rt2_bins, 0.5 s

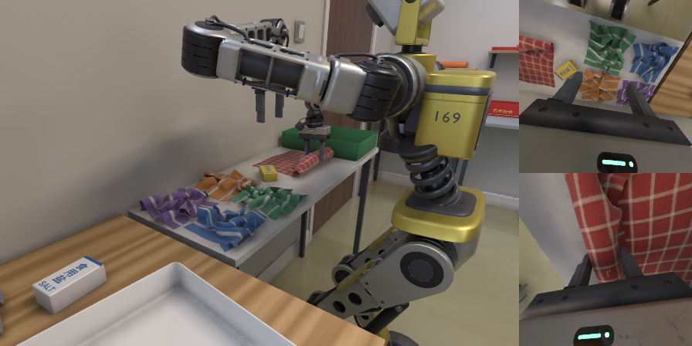R 394 -266 35, -7 0 -100, 100 4 -7, 49. L 352 97 252, 0 0 -100, -4 100 0, 79. Base. Camera -150 805 413, 57 -75 -35, -79 -61 1

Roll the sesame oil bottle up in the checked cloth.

0 118 129 127 125 188 127 153 128 128 128 128 128 128 73 128 128 128
